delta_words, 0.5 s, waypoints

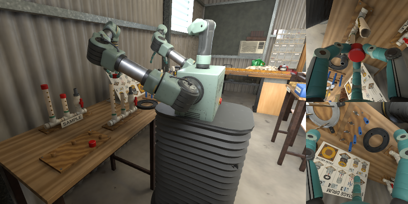R 66 137 1336, 0 100 0, -49 0 -87, 142, tips 0 -82 147, 71 41 147, -71 41 147. L -223 170 897, 0 100 -1, -88 -1 -48, 26, tips 0 21 146, 18 -11 145, -18 -11 146. Base. Camera 482, 0 35 94, 100 0 0

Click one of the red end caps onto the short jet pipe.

R right 0 L right 24 down 87 away 55 tipaway 0 close 15t500483492i478513487m522513487 B500500500
